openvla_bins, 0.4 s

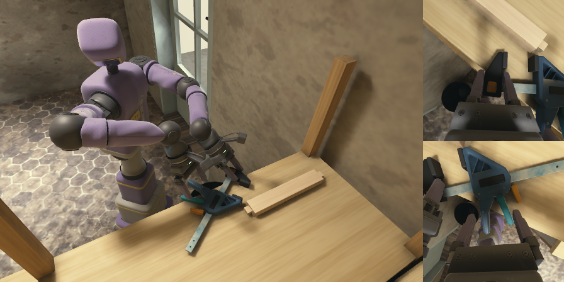R -46 126 751, 35 81 46, -52 58 -63, 68. L 78 99 822, 62 75 24, -46 59 -66, 33. Camera 1809, 3 -73 -69

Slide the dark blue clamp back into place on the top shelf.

124 115 143 130 138 143 139 128 128 128 128 128 128 1
